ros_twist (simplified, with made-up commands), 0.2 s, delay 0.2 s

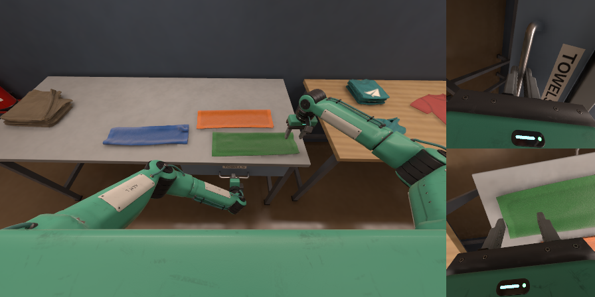R 642 -340 918, -1 0 -100, -1 100 0, 58. L 541 -58 683, 86 0 -50, 50 -1 86, 12. Base. Head 0 54. Camera 129 -2 1538, 58 0 -81, 0 -100 0

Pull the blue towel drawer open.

right_twist: {linear: {x: 0.000, y: 0.000, z: 0.000}, angular: {x: 0.00, y: 0.00, z: 0.00}}
right_gripper: {position: 0.058}
left_twist: {linear: {x: -0.058, y: 0.001, z: 0.000}, angular: {x: 0.00, y: 0.00, z: 0.00}}
left_gripper: {position: 0.000}
cmd_vel: {linear: {x: 0.000, y: 0.000}, angular: {z: 0.00}}
head: {pan: 0.00, tilt: 0.00}
